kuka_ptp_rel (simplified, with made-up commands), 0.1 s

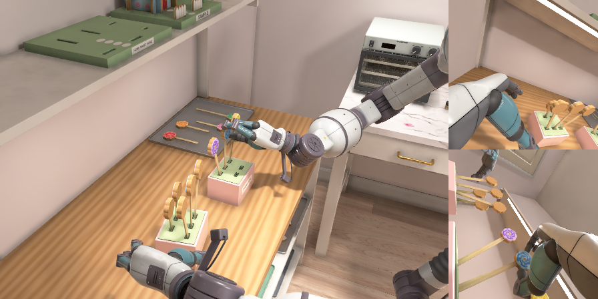R joints 39 44 -49 116 -85 -46 67, 713 -150 205, 97 -25 -1, 18 65 74, 25, tips 24 26 136, 24 91 137, 8 51 79. L joints 51 52 -27 89 100 -47 18, 779 296 162, -2 -82 -57, -100 2 0, 119, tips 21 14 152, 30 -130 154, 6 -130 154. Torso joints 489. Base. Camera 622 886 786, 7 -85 -53, -99 -11 3

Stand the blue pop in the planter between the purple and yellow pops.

R: GRIP(22.0)
R: SET_thumb({thumb_x 0.4, thumb_y -1.6, thumb_z 0.4})
R: SET_index({index_x -0.9, index_y 1.6, index_z 1.5})
R: SET_middle({middle_x -0.1, middle_y -0.8, middle_z 1.3})
